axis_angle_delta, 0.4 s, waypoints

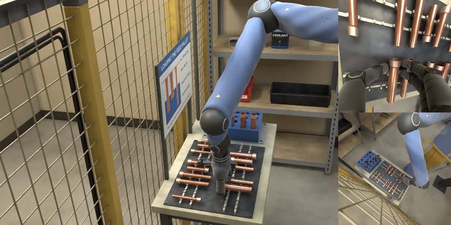R 688 -55 35, 10 -32 -94, 32 -89 34, 31, tips 0 -27 177, 15 26 178, -15 26 178. Base. Camera 140 1022 976, 52 -72 -46, -83 -55 -7

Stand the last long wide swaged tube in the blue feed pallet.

position: 0.0 -0.1 -0.2; rotation: 0.69 -0.71 0.12 0.1; gripper: 2.2; thumb: 0.0 0.5 0.0; index: 0.0 -0.5 0.0; middle: 0.0 -0.5 0.0
base: 0.0 0.0 0.0
